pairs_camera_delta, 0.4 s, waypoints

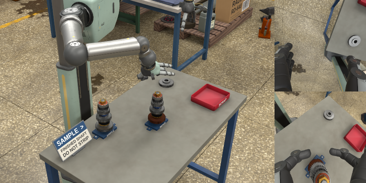R 75 -75 1901, 12 32 94, 96 -28 -3, 40, tips 0 -30 129, 23 103 129, 0 28 130, -23 103 129. L 299 -407 2295, 0 83 56, -43 51 -75, 126, tips 0 76 145, 23 -74 147, 0 -74 147, -23 -74 147. Base. Camera 2048, 0 -83 -56

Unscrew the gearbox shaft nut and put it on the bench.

R: position x=+11 y=+2 z=-2 rotation rx=-10.4 ry=-1.4 rz=+8.4 grip=+1 thumb thumb_x=+0 thumb_y=+0 thumb_z=+0 index index_x=+0 index_y=+1 index_z=+0 middle middle_x=+0 middle_y=+1 middle_z=+0 ring ring_x=+0 ring_y=+1 ring_z=+0 | L: position x=+0 y=+0 z=+0 | base forward=+0 left=+0 turn_left=+0.0
